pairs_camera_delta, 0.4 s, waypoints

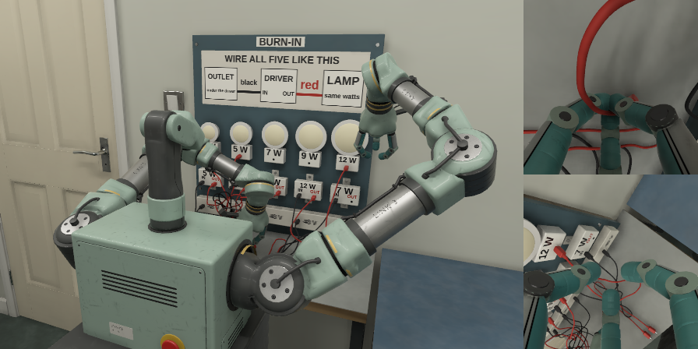R 300 -61 983, 16 65 74, -28 75 -60, 23, tips 0 -19 147, 17 10 146, -17 10 147. L -42 211 1162, -16 76 63, -50 -61 62, 0, tips 0 5 147, 5 -4 149, -5 -4 148. Base. Camera 583, 2 -96 -28

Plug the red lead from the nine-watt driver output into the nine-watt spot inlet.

R: position x=+0 y=+0 z=+0 rotation rx=+0.0 ry=+0.0 rz=-0.1 grip=-1 index index_x=+0 index_y=+0 index_z=+0 middle middle_x=+1 middle_y=-1 middle_z=-1 | L: position x=-17 y=+2 z=-21 rotation rx=-9.9 ry=+28.8 rz=+19.4 grip=+40 thumb thumb_x=+0 thumb_y=-26 thumb_z=-18 index index_x=-33 index_y=+20 index_z=-30 middle middle_x=+32 middle_y=+18 middle_z=-28
